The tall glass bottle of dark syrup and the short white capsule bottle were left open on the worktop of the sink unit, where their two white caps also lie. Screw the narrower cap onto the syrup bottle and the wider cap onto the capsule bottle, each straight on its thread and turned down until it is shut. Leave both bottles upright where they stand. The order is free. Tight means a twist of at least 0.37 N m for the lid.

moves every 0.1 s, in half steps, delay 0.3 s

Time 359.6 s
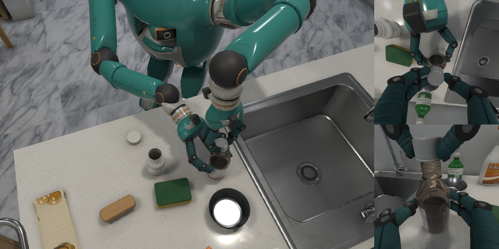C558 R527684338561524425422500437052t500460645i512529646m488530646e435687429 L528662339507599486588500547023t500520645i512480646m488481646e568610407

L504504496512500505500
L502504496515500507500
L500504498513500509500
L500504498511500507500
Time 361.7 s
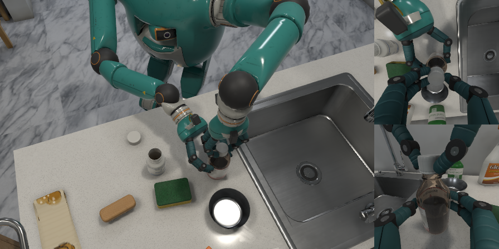C558 R527684338561524425422500437052t500460645i512529646m488530646e435687429 L529666338500600500600500502023t500521645i512481646m488482646e566615402

L498504498500616498500e504514494
L498504500500616498500
L498504500500616500500
L498504500500616500500
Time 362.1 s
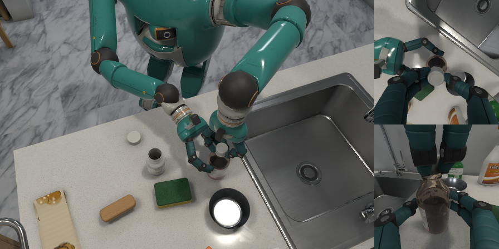C558 R527684338561524425422500437052t500460645i512529646m488530646e435687429 L529666337500600500567500426022t500521645i512481646m488482646e567617401

L498504500500616500500
L498504500500616500500e503512492
L498504500500616500500
L498504500500616500500
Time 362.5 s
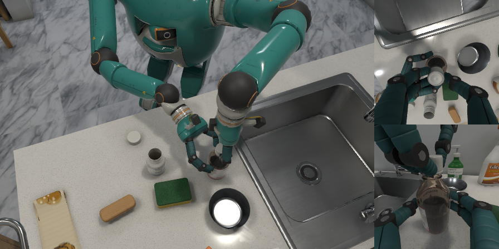C558 R527684338561525425422500437052t500460645i512529646m488530646e435688429 L529666338500600500487500401022t500521645i512481646m488482646e567618401

L498504502500616500500
L498504502500618500500
L500504500500618500500e506512496
L500504500500616500500
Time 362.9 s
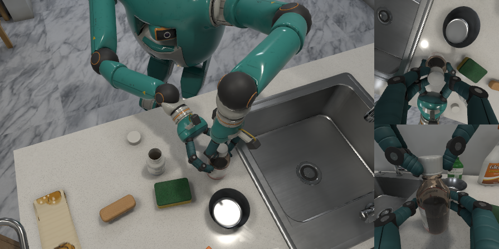C558 R527684338561524425422500437052t500460645i512529646m488530646e435687429 L528666338500600500416500446022t500520645i512480646m488482646e568619400

L500504500500616500500
L498504500500616500500
L500504500500612502500e506508498
L500504500500598502500
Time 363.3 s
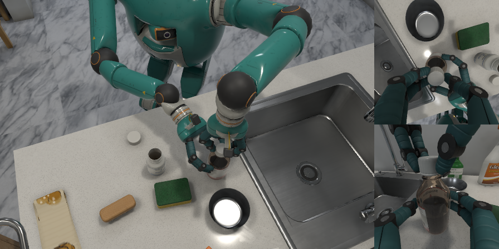C558 R527684338561524425422500437052t500460645i512529646m488530646e435687429 L529667338500600500404500529022t500520645i512480646m488482646e569621400

L500504500500578500500
L498504500500560500500
L498504500502546500500
L498504500502534500500
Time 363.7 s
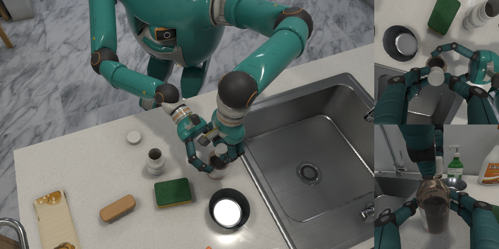C558 R527684338561525424422500437052t500460645i512529646m488530646e436688429 L529667338500600500451500587022t500520645i512480646m488482646e570622400

L498504500500524500500
L498504500500516500500
hold
hold
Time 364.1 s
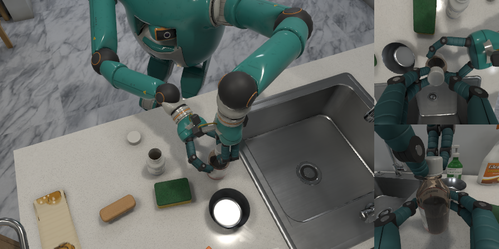C558 R527684338560524424422500438052t500460645i512529646m488529646e436688429 L529667338500600500478500597022t500521645i512480646m488482646e569622400

Rt500518496i500484496m500485496 Lt500483494i500515495m500512496
Rt500506499i500495499m500495499 Lt500494498i500505499m500504499
Rt500499500i500501500m500501500 Lt500501500i500499500m500499500
Rt500498500i500502500m500502500 Lt500502500i500498500m500498500
R502500500t500497500i500503500m500503500 Lt500503500i500497500m500497500
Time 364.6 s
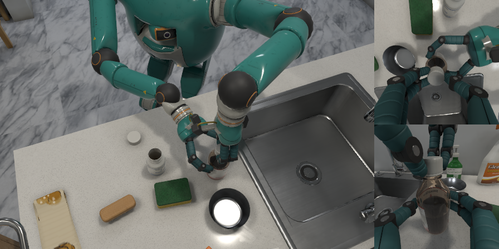C558 R527684338560524424422500438053t500460645i512529646m488530646e436688429 L529667338500600500481500598023t500521645i512480646m488482646e569622400

Rt500496500i500503500m500503500 Lt500504500i500496500m500496500
Rt500491500i500516500m500515500 Lt500513500i500489500m500485500
Rt500494500 Lt500520500i500481500m500475499
Rt500498500i500510500m500510500 Lt500521500i500478500m500476500
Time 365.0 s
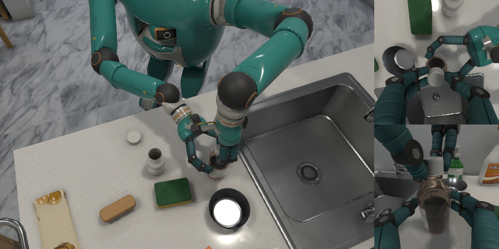C558 R527684338561524425422500437060t500457645i512533646m488534646e436687429 L529667338500600500482500598030t500525645i512476647m488478646e569622400

Lm500485500
hold
hold
hold
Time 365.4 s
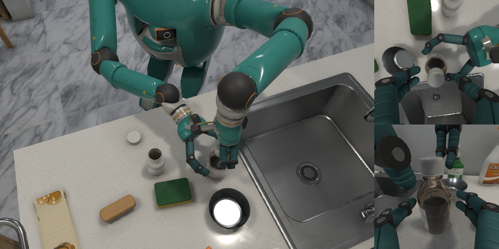C558 R527684338561524425423500437077t500452645i512546646m488546646e435687429 L529667338500600500483500599075t500546645i512455647m488454647e569622399

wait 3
R498500502 L500498500
R491496511 L500490500500498500500e500504498
R480492526 L500478502500496500500
R460486547 L500460504500492500500
